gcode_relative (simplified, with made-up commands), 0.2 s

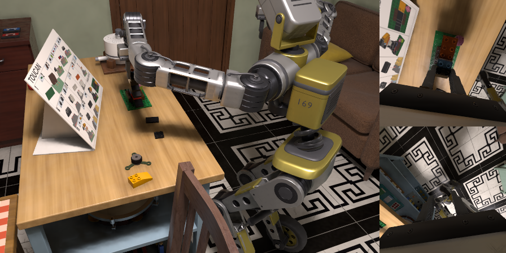R 270 -300 1026, 0 0 -100, -76 -65 0, 42. L 560 201 935, 7 1 -100, -50 -86 -4, 31. Base. Camera -323 980 1509, 50 -65 -57, -78 -62 2

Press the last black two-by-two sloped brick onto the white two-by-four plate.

T2 G91 G1 X0.9 Y0.5 Z-6.2 A-0.4 B3.1 C0.0 S19.2
